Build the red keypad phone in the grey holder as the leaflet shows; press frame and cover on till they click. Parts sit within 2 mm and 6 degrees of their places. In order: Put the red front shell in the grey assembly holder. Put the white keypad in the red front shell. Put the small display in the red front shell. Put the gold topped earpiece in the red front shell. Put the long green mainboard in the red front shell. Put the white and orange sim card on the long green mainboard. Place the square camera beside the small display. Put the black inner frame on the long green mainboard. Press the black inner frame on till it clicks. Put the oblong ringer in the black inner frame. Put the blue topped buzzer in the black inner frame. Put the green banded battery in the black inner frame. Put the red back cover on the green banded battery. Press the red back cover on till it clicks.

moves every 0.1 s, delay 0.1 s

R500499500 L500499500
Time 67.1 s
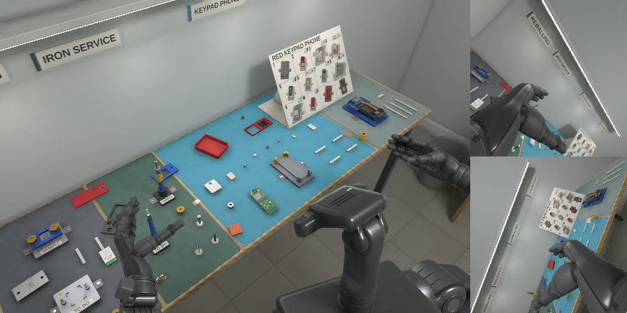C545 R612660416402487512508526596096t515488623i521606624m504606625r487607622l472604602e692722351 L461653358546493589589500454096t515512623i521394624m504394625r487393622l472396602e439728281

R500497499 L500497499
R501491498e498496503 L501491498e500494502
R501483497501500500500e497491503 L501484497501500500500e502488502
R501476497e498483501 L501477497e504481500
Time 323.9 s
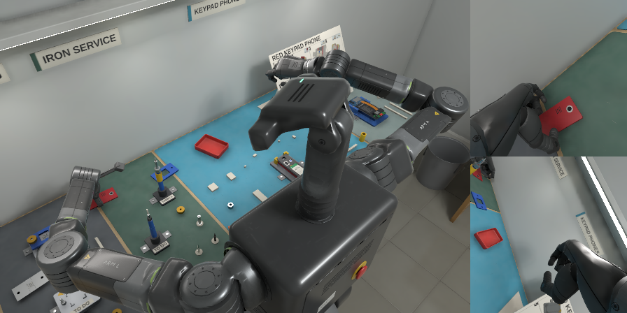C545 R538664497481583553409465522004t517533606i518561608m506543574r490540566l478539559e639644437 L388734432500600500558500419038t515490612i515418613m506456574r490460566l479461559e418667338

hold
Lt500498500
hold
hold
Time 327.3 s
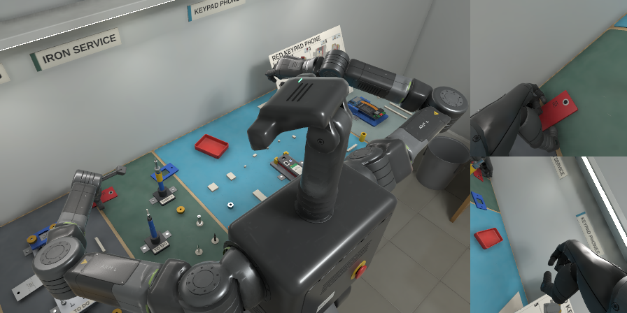C545 R538664498481583553409465522004t517533606i518561608m506543574r490540566l478539559e639644437 L389735430500600500558500419035t515488611i515419612m506456574r490460566l479461559e417668335

Lt501492499i501508498m500500497
Lm500500497r500500497l501499497
L500502499t500499500i500499500m500500497r500500497
Lm500500497r500500497l500500498
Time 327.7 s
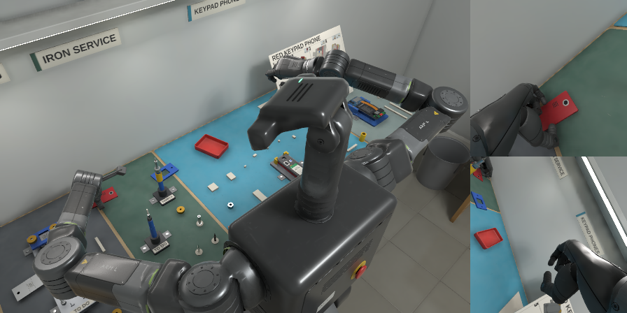C545 R538664498481583553409465522004t517533606i518561608m506543574r490540566l478539559e639644437 L389736430500600500558500419028t515483610i516424611m506456570r490460562l479460556e417668335

Lm500500497r500499498l500500499
Lt500499499i500501499
hold
Lr499499500
Lm500500501
L500502498t501498499
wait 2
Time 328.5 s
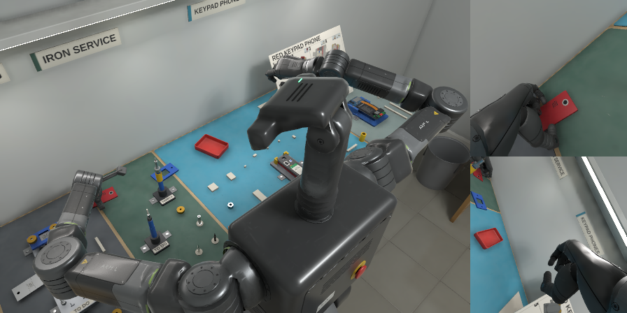C545 R538664498481583553409465522004t517533606i518561608m506543574r490540566l478539559e639644437 L389736430500600500558500419029t515483609i516423610m506456568r490459560l479460554e417668335

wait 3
Li500502500
L500499499t500498500
L500494499e498493500
L500487499
L499479498i500501499
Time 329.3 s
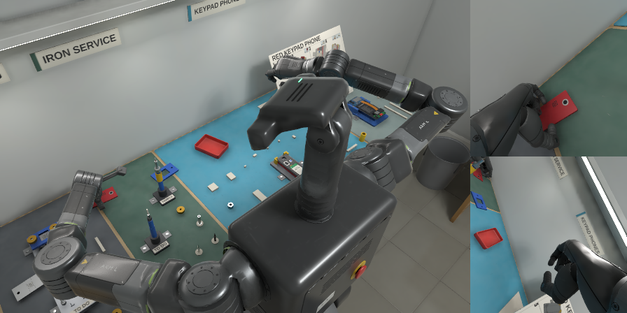C545 R538664498481583553409465522004t517533606i518561608m506543574r490540566l478539559e639644437 L389736430500600500558500419028t516483608i516424609m506456568r490459560l479460554e417668335

L500475499500500500500i500502499
L500476499t500497499i500503499m500500499r500500499l500500499
L500482499m500500498r500499498l500499499
Lt500496499i500504499m500500497l500499498
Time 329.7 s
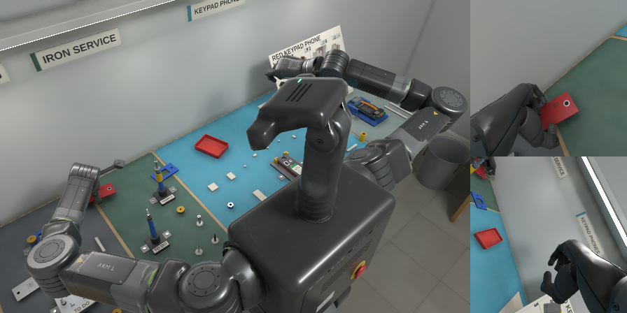C545 R538664498481583553409465522004t517533606i518561608m506543574r490540566l478539559e639644437 L389728430500600500558500419028t515483608i516424609m506456568r490459560l479460554e416664334

Lt501495499i501505499r500499498
Lm500499498r500499498l500500498
Lt500495499m500499498r500499498
L501496498l500499499
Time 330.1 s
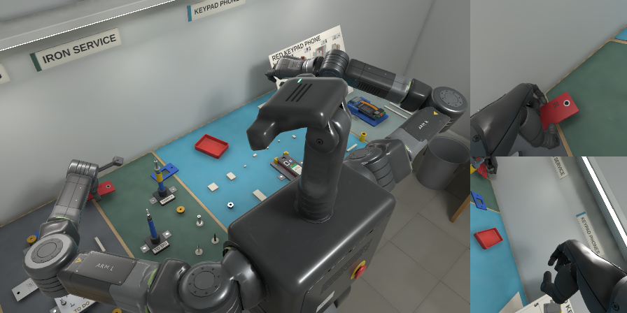C545 R538664498481583553409465522004t517533606i518561608m506543574r490540566l478539559e639644437 L389726430500600500558500419028t516483608i516424609m506456564r490457557l478459552e415663333

L500486495501498502500
L500473491504494504500
L500459486508486507500
L501451481513479510500
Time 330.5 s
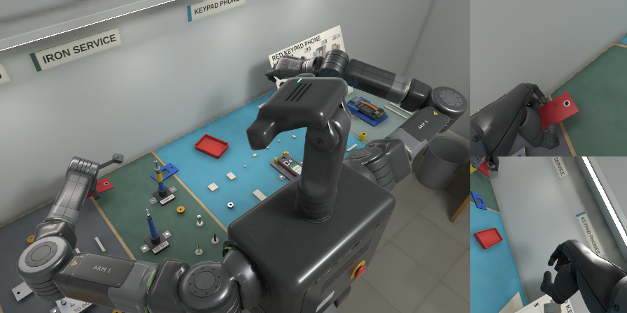C545 R538664498481583553409465522004t517533606i518561608m506543574r490540566l478539559e639644437 L389719428496600503562505422028t516483608i516424609m506455563r490457556l478458551e414661331

L501446480518473512500e494488473
L501449480521472512500
L501449481523471511500
L500450480524472509500
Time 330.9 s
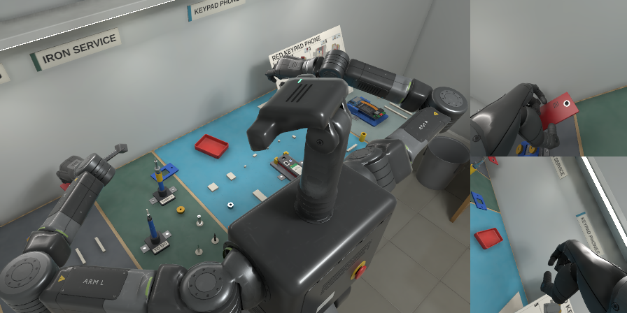C545 R538664497481583553409465522004t517533606i518561608m506543574r490540566l478539559e639644437 L388699422477595523582531452028t516483608i516424609m506455563r490457556l478458551e412657320

L500450480524475507500
L500450479523478505500e500496495
L500458482517484503500e499492495
L499468487509491502500
